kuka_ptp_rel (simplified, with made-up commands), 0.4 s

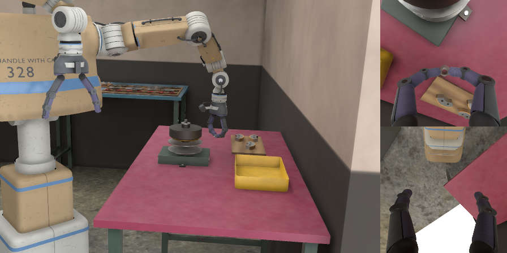R joints 127 -9 -98 98 -70 33 111, 284 7 280, 0 0 -100, 0 100 0, 126, tips 0 -74 146, 0 74 147. L joints 113 50 120 83 45 20 124, 148 685 74, -1 -2 -100, -99 16 0, 13, tips 0 17 129, 0 -13 131. Torso joints 539. Base. Camera 1329 -482 513, -73 64 -23, 65 76 3

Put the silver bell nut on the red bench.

R: PTP_REL {A1 -0.04, A2 0.18, A3 0.00, A4 0.17, A5 0.02, A6 -0.07, A7 0.00}
L: PTP_REL {A1 -14.66, A2 7.30, A3 16.83, A4 -14.60, A5 -4.17, A6 2.27, A7 -3.62}
L: GRIP(0.0)
